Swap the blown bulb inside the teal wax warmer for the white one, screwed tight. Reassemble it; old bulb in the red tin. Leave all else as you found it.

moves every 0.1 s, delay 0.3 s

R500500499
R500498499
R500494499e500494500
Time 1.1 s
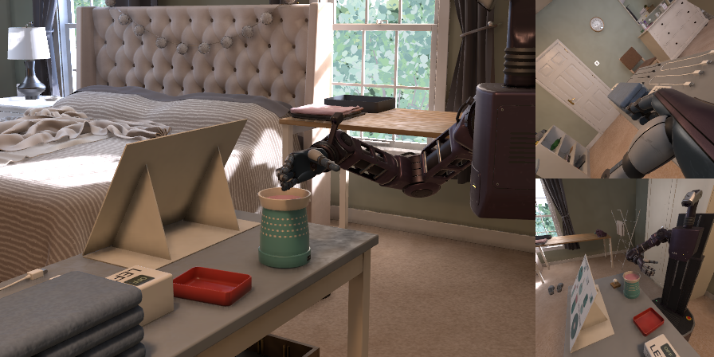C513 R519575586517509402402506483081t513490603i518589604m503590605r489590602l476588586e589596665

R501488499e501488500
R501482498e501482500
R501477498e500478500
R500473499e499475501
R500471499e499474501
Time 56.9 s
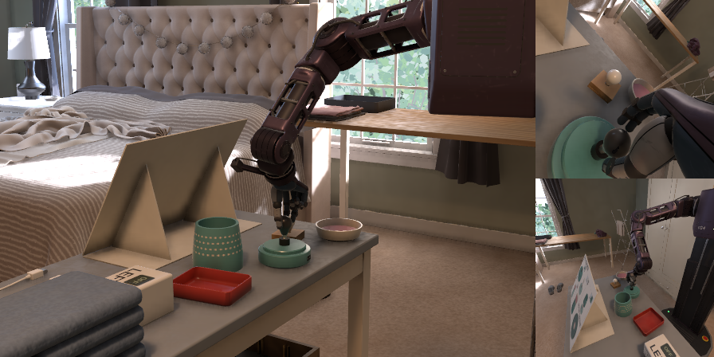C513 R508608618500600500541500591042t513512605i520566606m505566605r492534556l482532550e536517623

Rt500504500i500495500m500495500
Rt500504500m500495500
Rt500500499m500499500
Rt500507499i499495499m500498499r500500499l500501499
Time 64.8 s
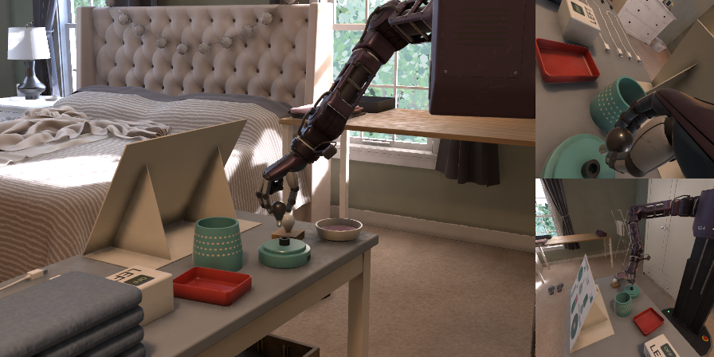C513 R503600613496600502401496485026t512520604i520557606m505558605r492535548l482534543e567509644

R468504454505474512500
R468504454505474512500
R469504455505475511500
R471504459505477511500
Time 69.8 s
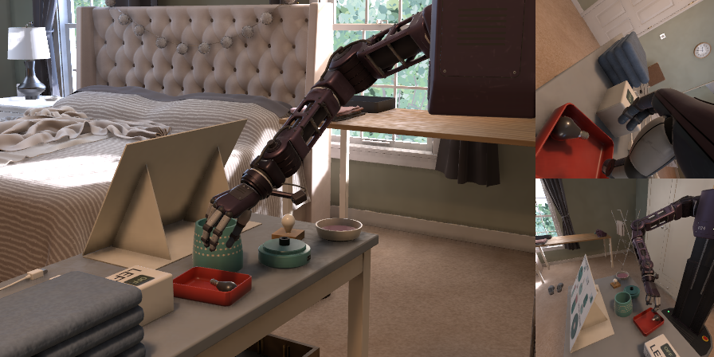C513 R478605574461592502442477422045t512511604i520568606m505568605r492534556l482533550e545530627

R519497550497516493500
R519498550497516493500
R520499551497515493500
R520500551497515493500
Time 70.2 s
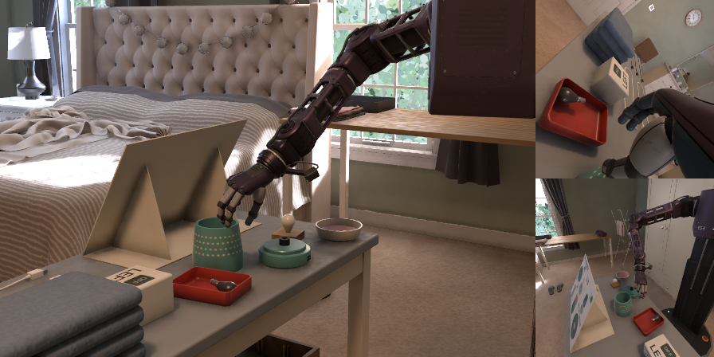C513 R486601594470595504426480436045t512511604i520568606m505568605r492534556l482533550e554520636

R520500551497515493500
R519499552497516493500
R519499552498516493500
R520500551498515493500
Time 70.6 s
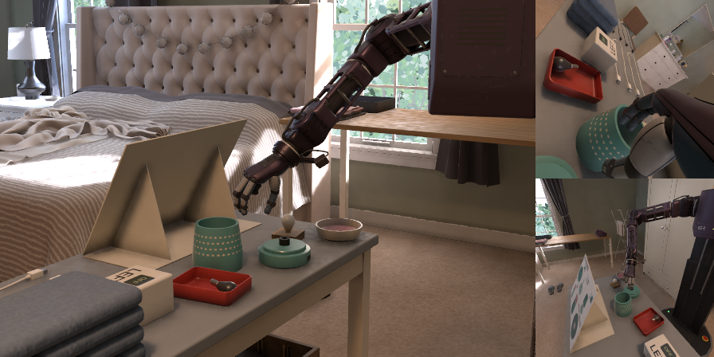C513 R494601614480598504413485454045t512511604i520568606m505568605r492534556l482533550e565516642

R519502550497515493500
R519504550497515493500
R517507547498514493500
R515511540498512494500
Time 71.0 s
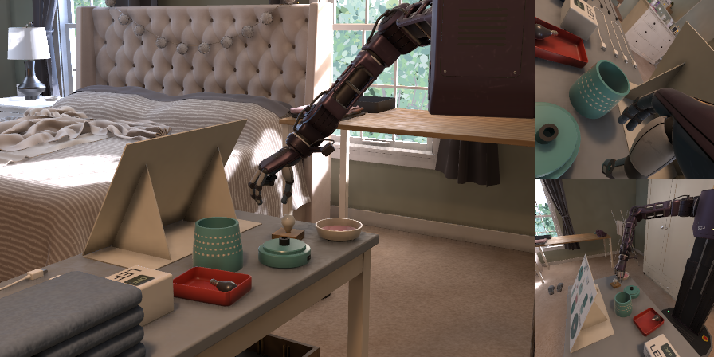C513 R503601635490599504404492473045t512511604i520568606m505568605r492534556l482533550e572510645

R510514527499508496500
R507515514500505498500
R503509505
R501503501
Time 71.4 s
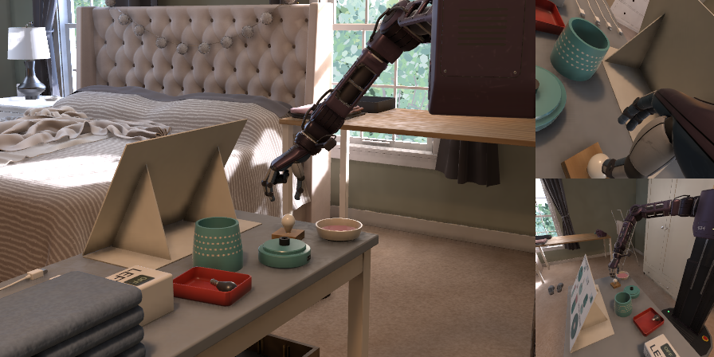C513 R509604652499600500400499492045t512511604i520568606m505568605r492534556l482533550e573509646

R500500499500500500500
hold
hold
R500506499t501503500i500499500m500499500
R500513499t501509500i500496500m500497500r500500498l501500499
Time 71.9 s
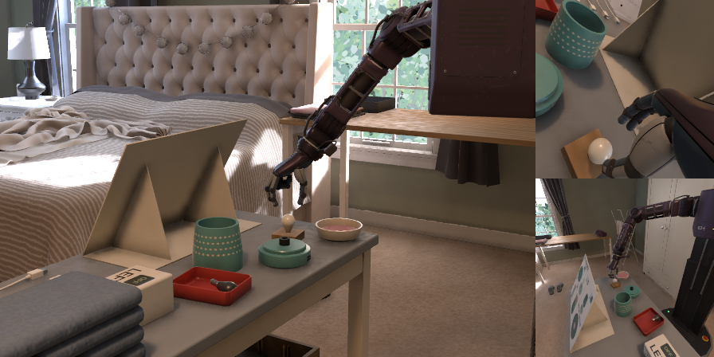C513 R511608655500600500400500494045t512511604i520568606m505568605r492534556l482533550e573512645

R501519499t501503500i500499500m500499500r499500500l501500500
R501520499t500499500i500499500m500499500
R501518499r500500501l500500501
R500514499t500497500
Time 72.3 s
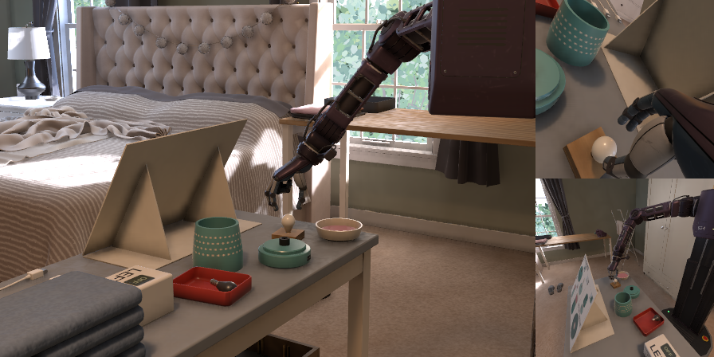C513 R511611655500600500400500494038t513516604i520566606m505567605r492534555l482533549e573514645

R500508499
Rt500499500
hold
Rt500505500i500495500m500495500
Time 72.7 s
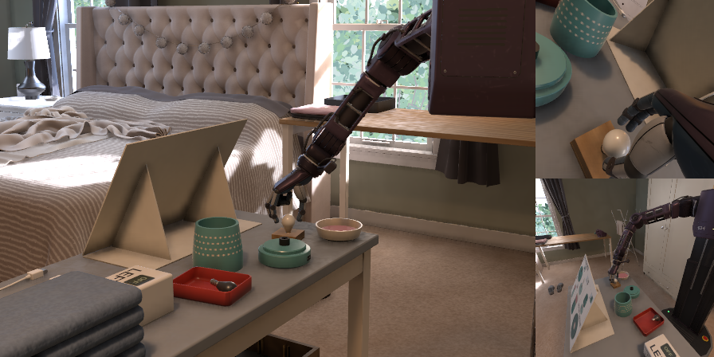C513 R511618655501600500400500494041t513513604i520566606m505567605r492533556l482533550e572521643

Rm500490500
Ri500494500m500496500
Rt500504500i500494500m500496500
Rt500504500m500497500
Rt500499500i500499500m500499500
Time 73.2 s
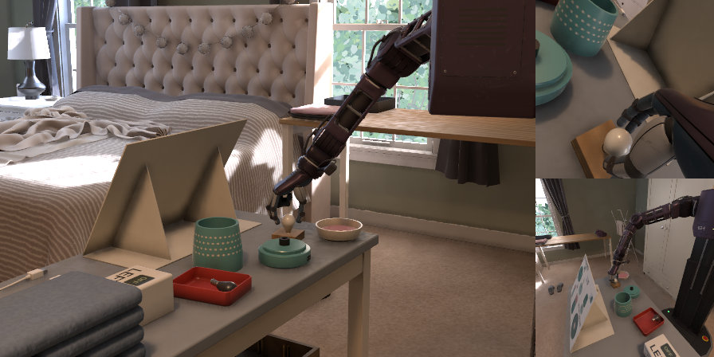C513 R511618655500600500400500494034t513516604i520563606m505562605r492533556l482533550e572522643

Rt500506499i500497499m500499499r500500499
Rt501513497i499494498m500496498r500500498l500500498
Rt501517496i499492498m500494498r500500497
Rm500494498l501500498
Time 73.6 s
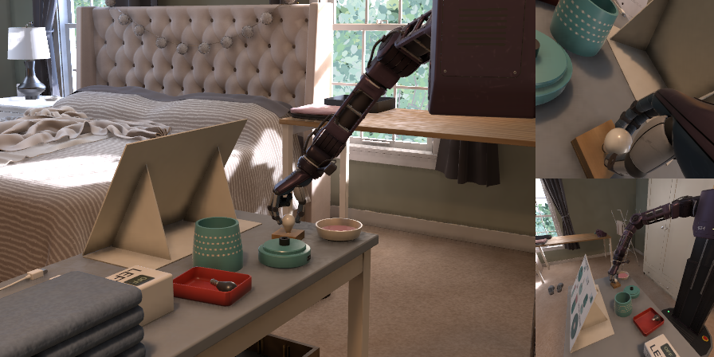C513 R511618655500600500400500494029t513517605i520559606m505559605r492533556l482533550e572522643

Rt501516496i499491498m500492498r500500498l501500498
Rr500500498
Rt502516496r500500498l500500498
Rm500493498r500500498l500500498
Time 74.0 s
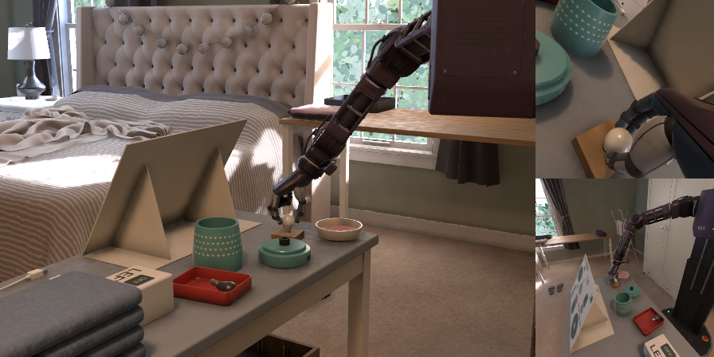C513 R511618655500600500400500494027t513519604i520558605m505559604r492533553l482533548e572522643

R500494498
R500485499r500500498l500500498
R500476497500498500500
R500472494500493500500
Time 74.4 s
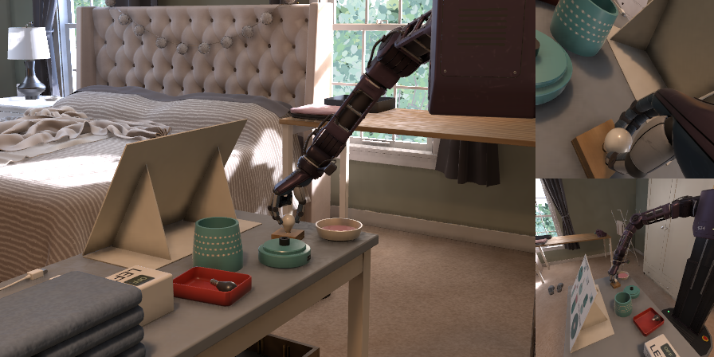C513 R511618655500600500400500494026t513519604i520557605m505558605r492533551l482533546e572522643

R500476487500486500500r500501499l500501499
R499484481500478500500e500489501
R498490476500472500500e499501500
R499492475500468500500e498504499
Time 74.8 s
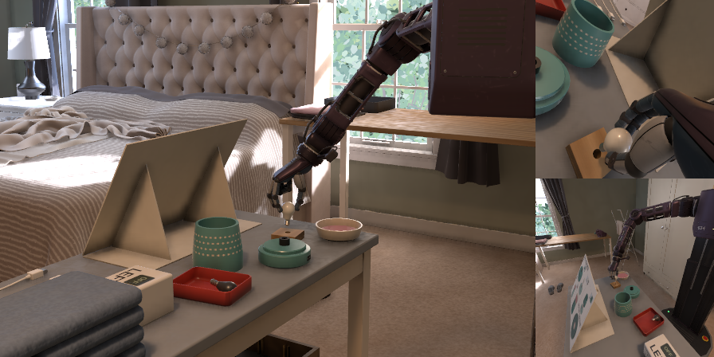C513 R511609654500600500401500488026t513519604i520557605m505558605r492533549l482533544e573515645

R499493474500468499500r499501499l500501499e497506498
R499492473500467500500e494507498
R499492473500468500500
R499492474499468500500
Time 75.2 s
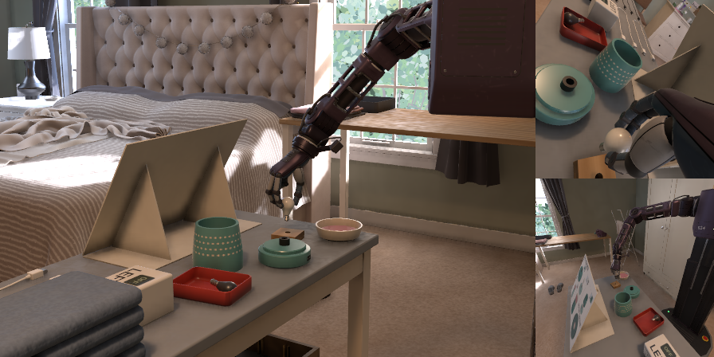C513 R510605645500600500412500452026t513519604i520557605m505558605r492534548l482534543e572513645

R498492473500468499500r500501499
R498493473500468499500e483504493
R498492473500468500500e482505493
R499492474499468500500e480501491
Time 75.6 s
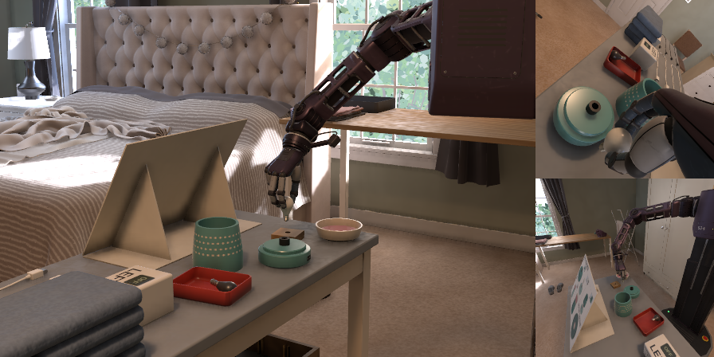C513 R509603635500600500441500419026t513519604i520557605m505558605r491535547l482535543e569514644

R499492475500469500500e477498490
R499493476500471500500
R499495480500476500500
R499496485500483499500
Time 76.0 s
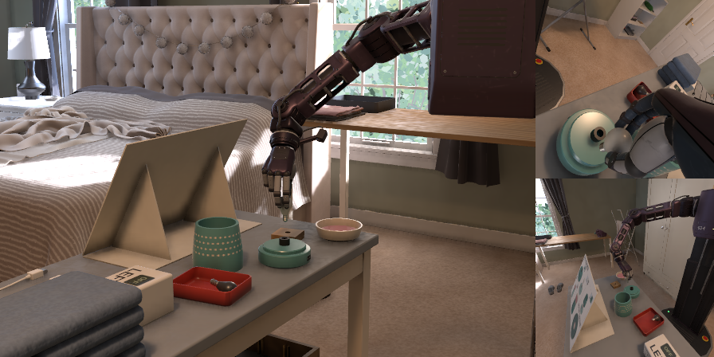C513 R508600625500600500481500402026t513519604i520557605m505558605r491536547l482535542e561515641

R500497491500490499500
R500498495
R501499498500499500500
hold
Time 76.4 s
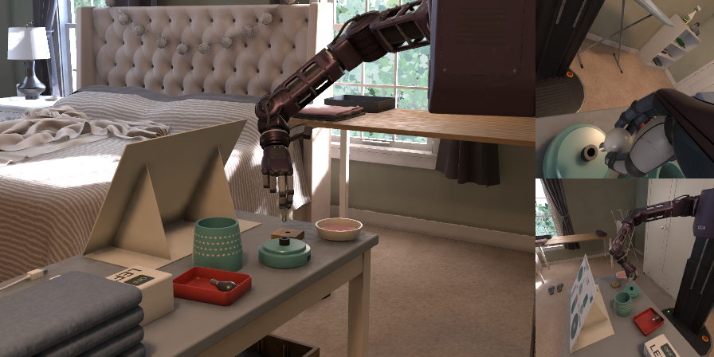C513 R508598618501600500511500401026t513519604i520557605m505558605r491536547l482535542e554514638

R501499499
R500500499
R501507499502500502500
R502515498503500504500
R503518499504500504500
R502516499503500503500
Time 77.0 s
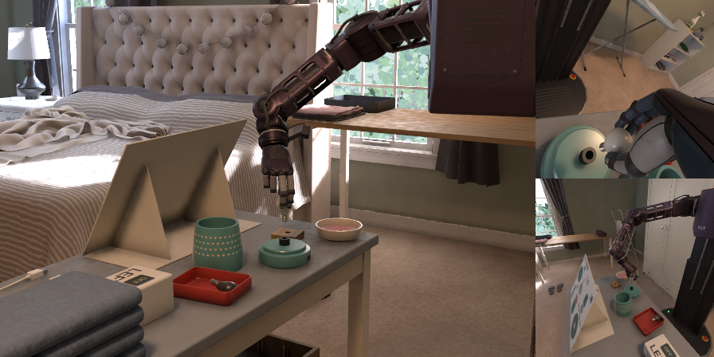C513 R508598618501600500514500401026t513519604i520557605m505558605r491536547l482535542e553514637

R501512499
R501509498
R501508499
R500507499
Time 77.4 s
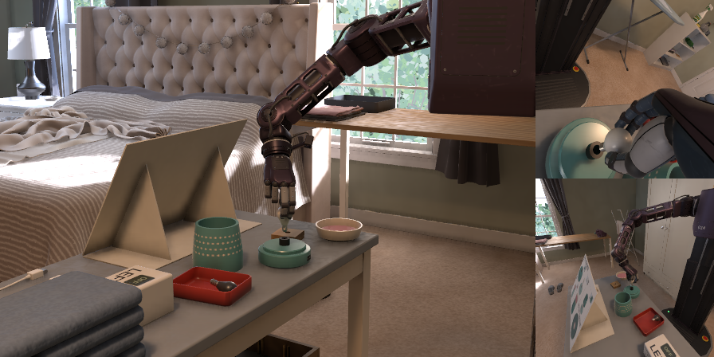C513 R508604618496600504514505401026t513519604i520557605m505558605r491536547l482535542e553516637

R500505499
hold
hold
R500499499498503498500
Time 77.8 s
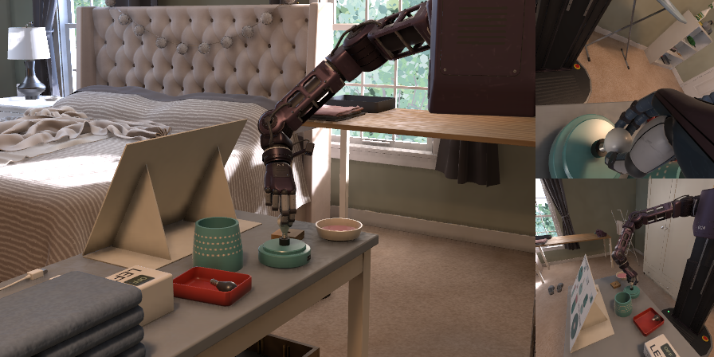C513 R508608618496600505513505401026t513519604i520557605m505558605r491536547l482535542e553519636

R499500498495509496500
R499500498496527496500
R500500498498545498500
R500500497500557500500
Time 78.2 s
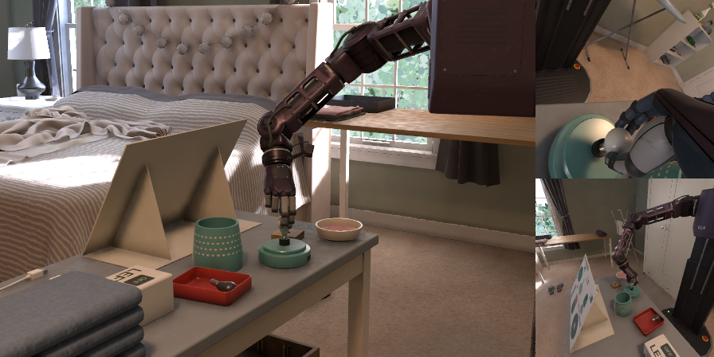C513 R508608618497600504512504401026t513519604i520557605m505558605r491536547l482535542e552520635

R500500497500560501500
R500500497499560501500
R499500497499559501500
R498500497499559501500e487479498
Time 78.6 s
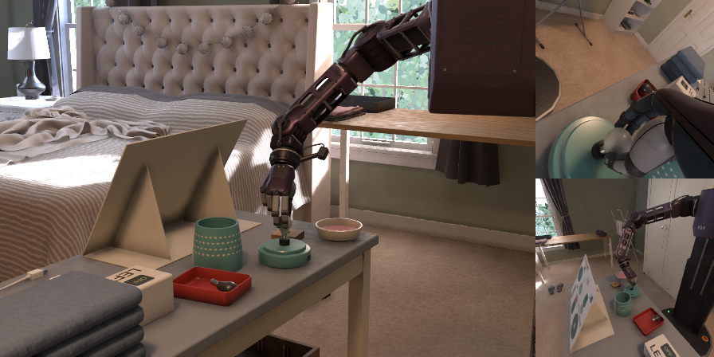C513 R508609618501600501462501408026t513519604i520557605m505558605r491536547l482535542e561518640

R498499497500559501500e490493497
R499500498501559500500t503518496m500495499e502514499
R501501498501559499500e511530500
R502501499500559499500e506537495
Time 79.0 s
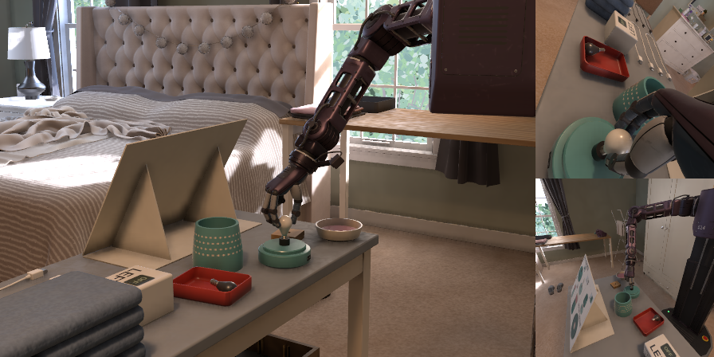C513 R507608617500600499406500465026t512518604i520556605m505557605r491536547l482535542e563510642

R502501499500559499500t505518496m500494498
R501502498500560499500e478525483
R501502498500559499500e465514478
R501502497500559499500e448494471
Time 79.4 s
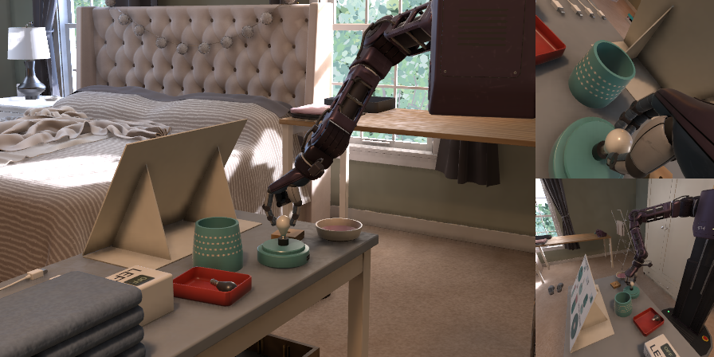C513 R507608617500600500410500543026t512519604i520557605m505558605r491536547l482535542e564518642

R500502498501559499500t502515496i498489497m500492497e442481466
R500501499502559499500e449481465
R500500499501556499500t500511497i498491498m500494498e463487470
R500500498500538500500t500504499i500498500m500498500
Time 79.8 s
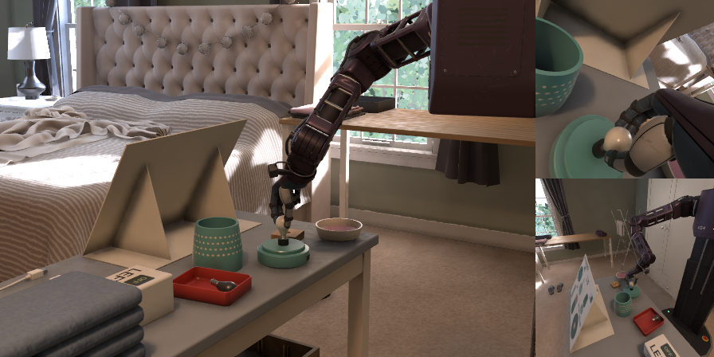C513 R507609618500600499469501595026t514521604i521559606m505559605r491536547l482535542e551523634

R500500498500516500500t499500500i501502500m500502500e492498492
Rt500498500i501504500m500504500
Rt500496500i500506500m500506500
Rt499493500i499507500m500507500r500500503l500499503
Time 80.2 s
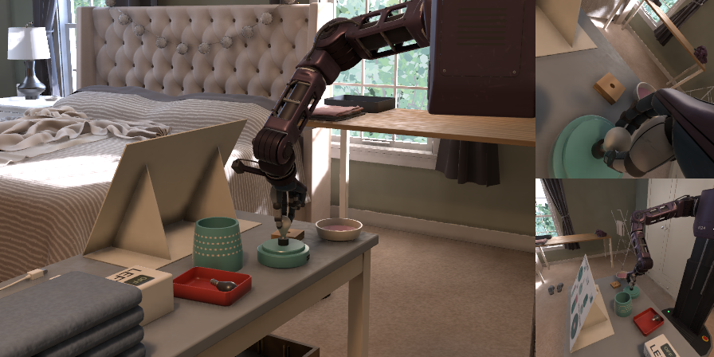C513 R507609618500600500538500592027t514519604i520559606m505559605r491536547l482535542e536518623

Rt499495500i499504500m500504500r500499503
Rt499497500r500498506l501498505
R501500499500497500500r500500504l500499502
R501500499500478500500t499500500r500500503
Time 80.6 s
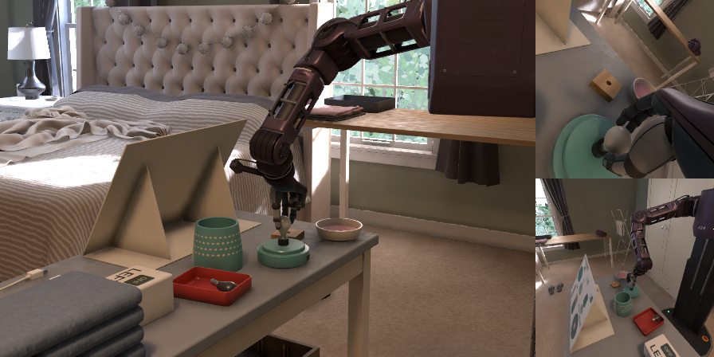C513 R507609617500600500541500591037t514515604i521565606m505565605r491536547l482535543e536518623

R501499499500457500500r500500502l500500501e505487509
R501499499500444500500r500500502e515489518
R501499498500441500500e532501529
R501500498499441500500r500500501l501500501e548512536
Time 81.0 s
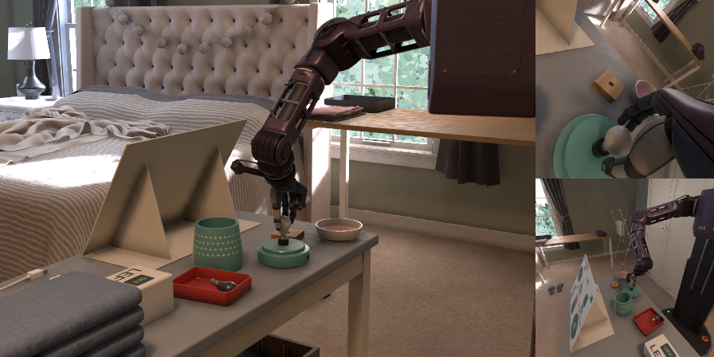C513 R507609618501600500531500595042t513512604i520566606m505566605r492535553l482533547e536517623

R500499499499441501500l500500501e556512536
R500499499499441501500r500499501l500500501e559509532
R500498499500440502500l500500502
R500498500500441502500
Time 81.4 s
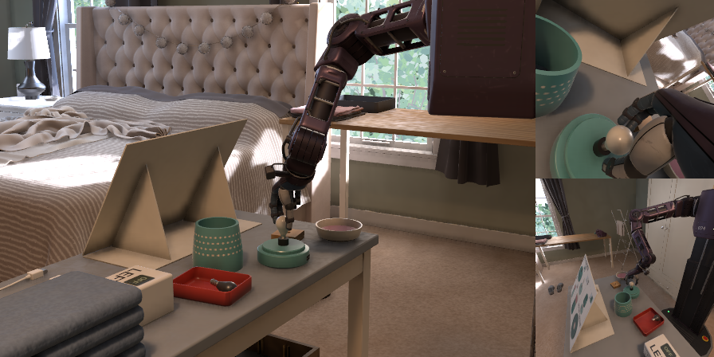C513 R507609617502600500455501589042t513512604i520566606m505566605r492535555l482533548e547516633

R500499500500441501500
R500499500499441500500
R500499500499441500500
R500498500499440500500
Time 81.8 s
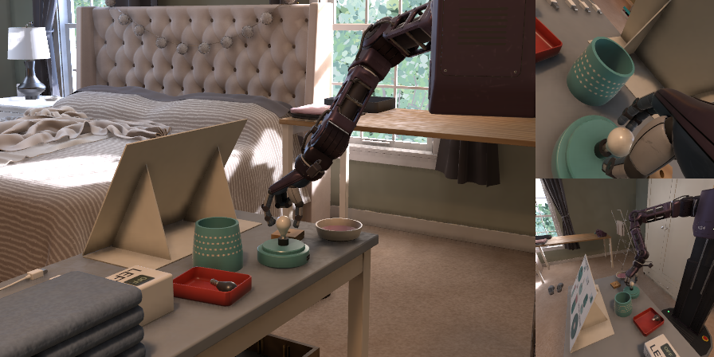C513 R507609617501600500404501529042t513512604i520566606m505566605r492534556l482533550e565517642

R499498500499441500500e483502493
R499498500499441500500e487514492
R500500500500441500500e486525489
R501500501501441500500
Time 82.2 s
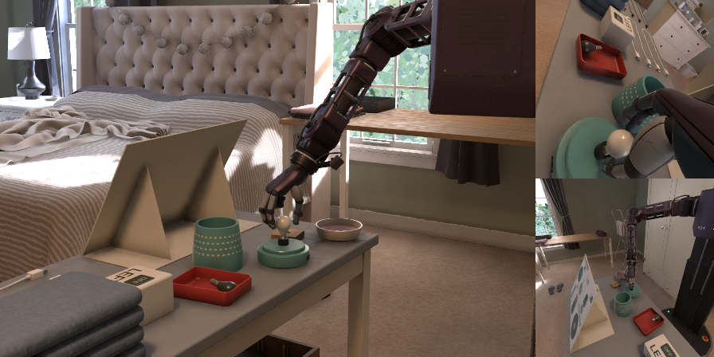C513 R508609617500600500413500450041t513512604i520566606m505566605r492534556l482533550e564511642

R501500501501442499500
R500499499500441499500
R500499498500444499500
R499498498500463500500
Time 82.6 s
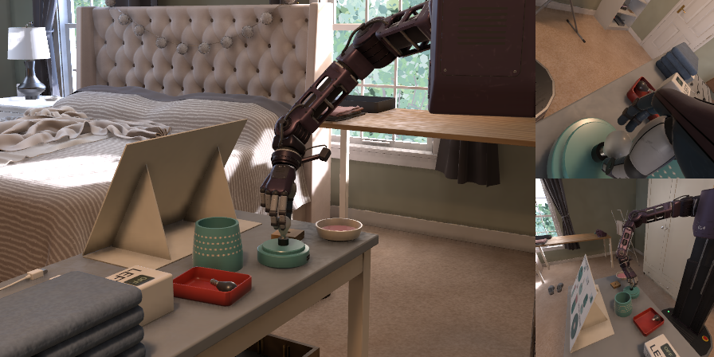C513 R508609617500600500476500403041t513512604i520566606m505566605r492534556l482533550e557518638

R499499498500485500500
R500499499
hold
hold
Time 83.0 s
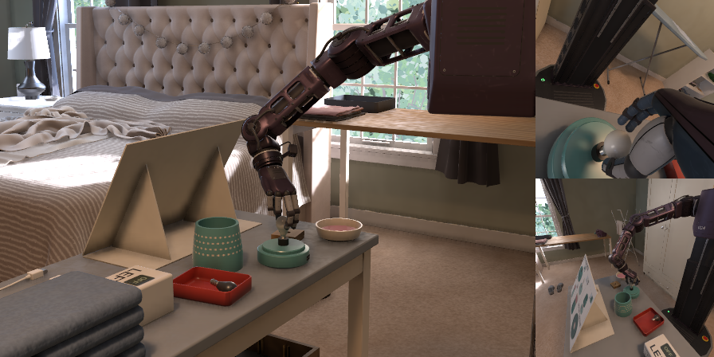C513 R508608617500600500545500410041t513512604i520566606m505566605r492534556l482533550e544522629

R499500498
Rt500505500i500495500m500495500
hold
R500499499t500505500i500494500m500495500
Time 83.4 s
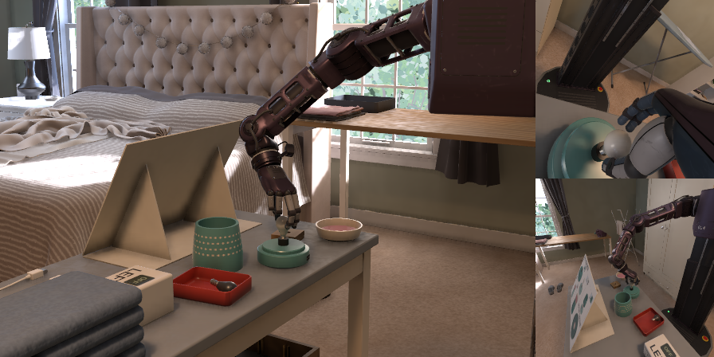C513 R508608617500600500547500411041t513512604i520566606m505566605r492534556l482533550e543522628

Rt500501500i500494500m500495500
Rt500499500m500495500
Rt500507499i500497499m500498499r500500499l500500499
Rt501520495i499492497m500493497r500500498l500500498
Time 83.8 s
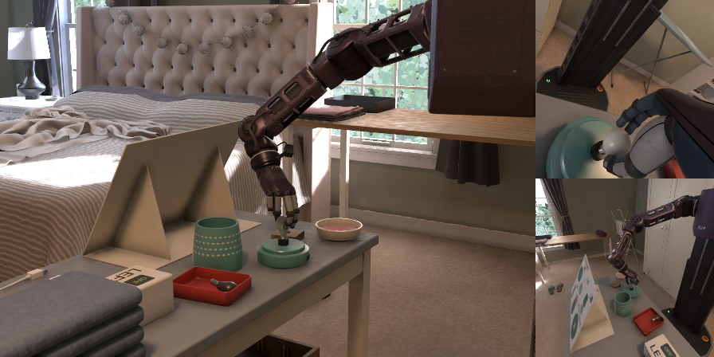C513 R507609617500600500546500411033t513516605i520562606m505562605r492534556l482533550e543523628

Rt503532489i498486495m500488495r500500497l501500498
Rt503532488i498485495m500488495l501501498
R501500498500503500500t503532488i498483495m499486495r500500498l501501498
R501501498500508500500r500500498
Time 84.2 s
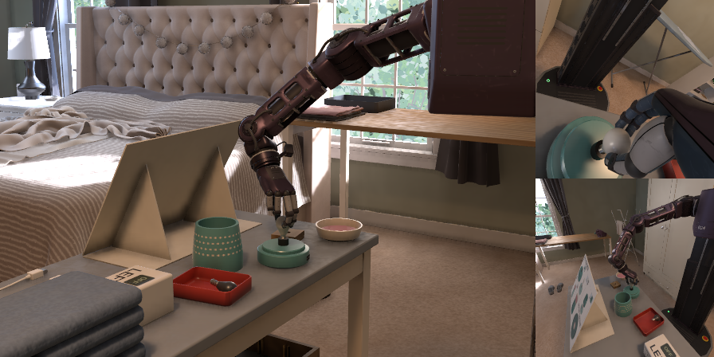C513 R507609617500600500546500411026t513519604i520557605m505557604r492534554l482533549e543523628

R501502498500525500500t503530488i498484495r500500498l500500498
R501502498500543500500t503526491i498488496m501491496r500500498l500500498
R501502499500554500500t502520494i498491497m501495498r500500498
R501502499500557500500t502515496i498494498m501497499r500500498l500500498
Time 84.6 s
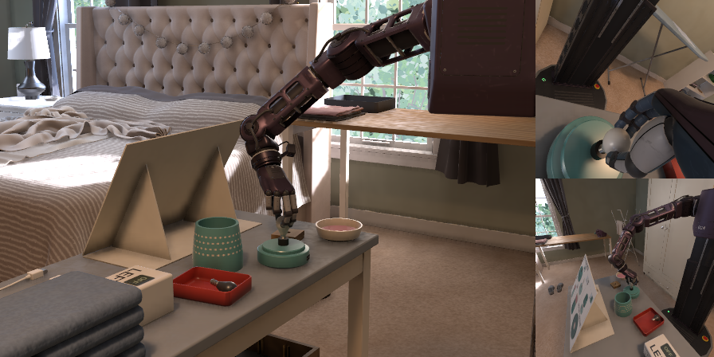C513 R507608617500600500539500408024t512520604i520556605m504555604r492534552l482534547e544522629

R501502498500557500500t502511498i499495499m500498500r500501498
R501502498500557500500t503510498i499496499m500498500l500501498
R501502498500558500500t503513497i499494499m500497499r500501499
R500502498500557500500t504518495i499492498m500494498r500501499
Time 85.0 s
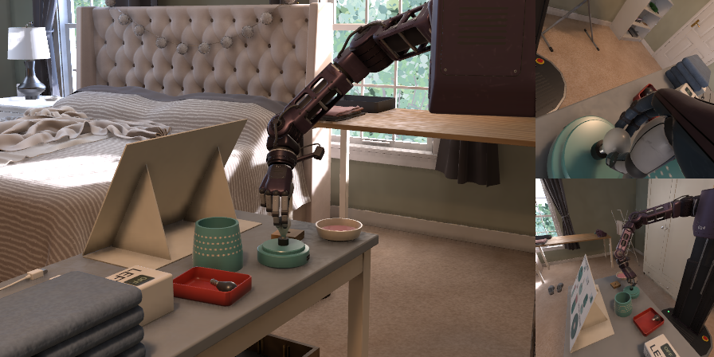C513 R507609617500600501470501405025t512519604i520557605m505556604r492534549l482534544e556519638

R500501497499557501500t504525492i498488497m500491497e493483500
R500501498499556501500t505529490i498487496m500489496r500501499e496497499
R500501498500557500500t506530490e507513501
R501502498501556499500t507529490i499489497m500491497e513530500
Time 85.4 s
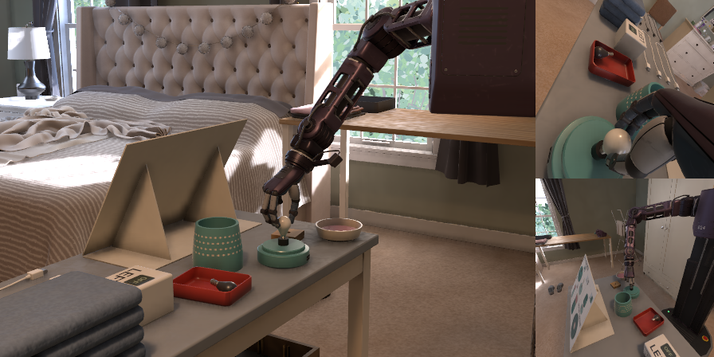C513 R507609618500600500412501453025t511518604i520556605m505556604r492535548l482535543e564512642

R501502498501557499500t506527491i499490497m500492497e510538496
R501502498500557499500t506522494i499492498m500494498
R501502498500557499500t506517496i498494498m500495499e481525485
R500503498500557500500t505512497i499495498m500497499e469517480
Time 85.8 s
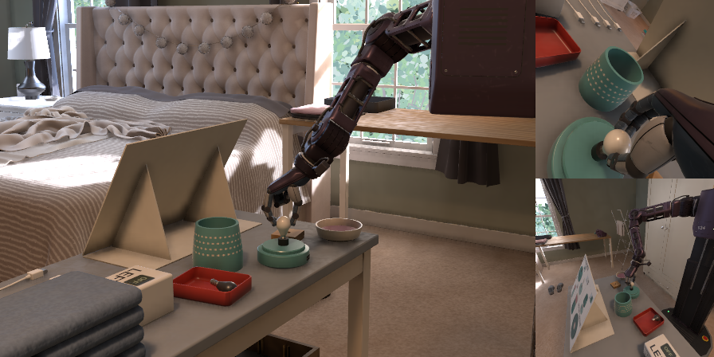C513 R507609618500600500404500527024t511519604i520555605m505556604r492536547l482535543e565515642

R500503497500557499500t504509499i499496499m500498500e454502475
R500503497500558499500t503508498e442484469
R499502498501557499500t503513497i499491498m500494498e443477466
R499502498501553500500i499491498e456484468
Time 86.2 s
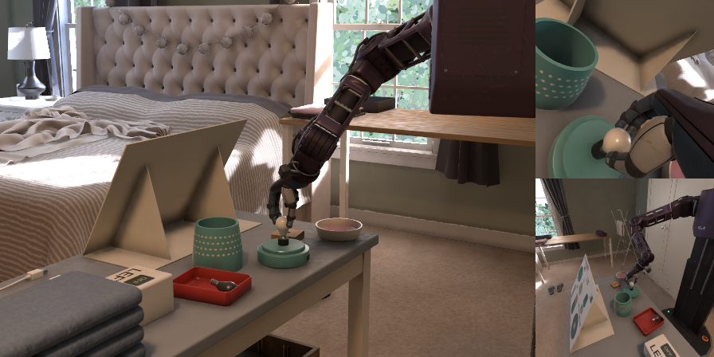C513 R507609618500600500450500587025t513520604i520558605m505557604r492536547l482535543e560525638

R499501498501536500500t501504500i500497500m500498500
Rt500499500i500501500m500502500
R499502499500504499500t500496500i500504500m500504500
Rt500495500i500505500m500505500
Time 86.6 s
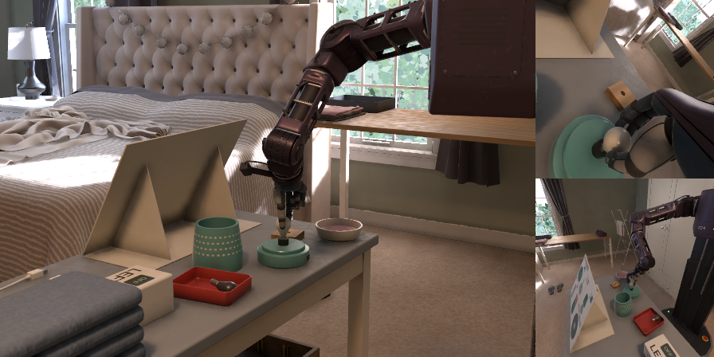C513 R507609618500600500521500598025t513520604i520558605m504557604r492536547l482535543e540519626

Rt500493500i499507500m500508501r500500503l500500502
Rt500495500i499504500m501505501r500499503l500499503
R501499499t500498500r500499506l500498505
R501499499500496501500r500499504l500499503
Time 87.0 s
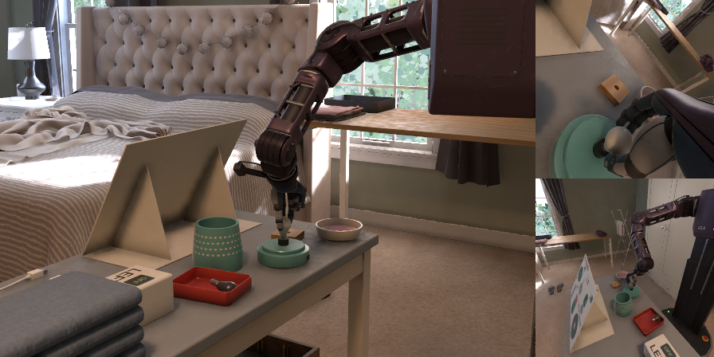C513 R507609618501600500528500596034t513516604i521563605m504562604r492536547l482535543e537519624

R501499499500478501500l500500502e503493505
R500499499500458500500r500499503l501500503
R501499499500446500500e518491519
R501500498499444500500e535502529
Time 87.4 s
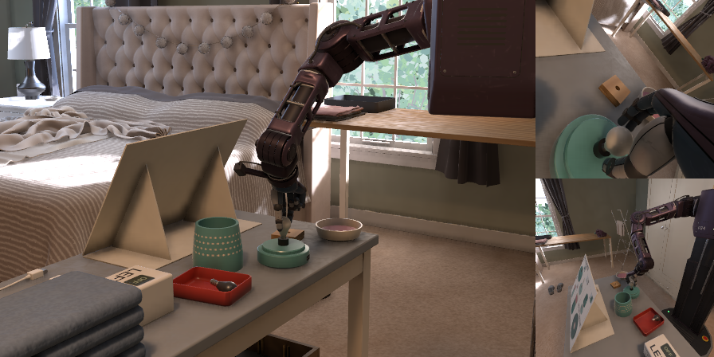C513 R507609618500600500524500597041t513512604i520566605m505566605r492534553l482533547e538519624

R501500498499443500500e549510534
R501499499500443501500e557512533
R501498499500443501500e558509528
R500498500500443501500e548502521
